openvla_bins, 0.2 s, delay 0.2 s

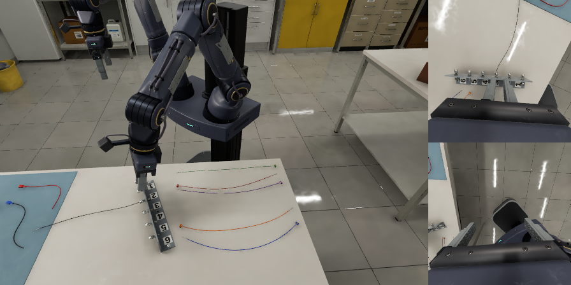R -392 -269 889, 1 76 65, -19 -64 74, 110. L -202 111 673, -22 81 54, -39 -58 71, 16. Camera 634, 0 -75 -66

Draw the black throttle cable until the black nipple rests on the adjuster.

128 128 128 128 128 128 255 137 133 136 111 105 155 38
